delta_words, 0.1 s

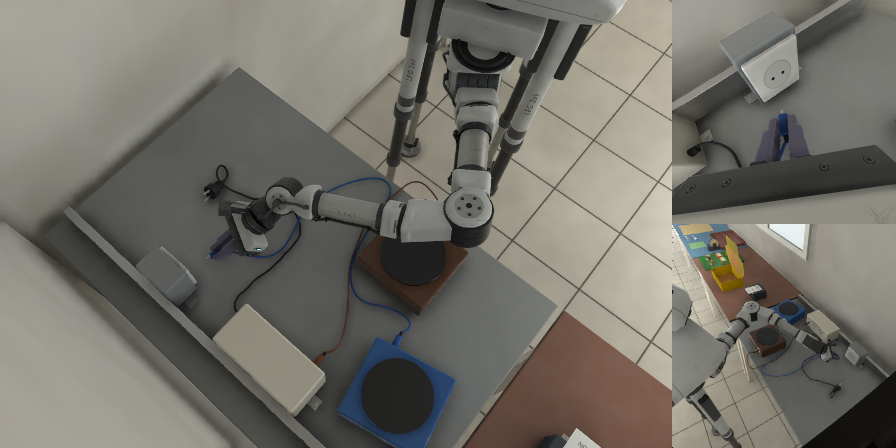R -267 1193 450, -71 64 -29, -38 0 92, 12. Base. Camera 1247, -1 92 40, 100 1 0

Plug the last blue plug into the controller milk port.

R right 49 up 5 near 34 ccw 7 close 12
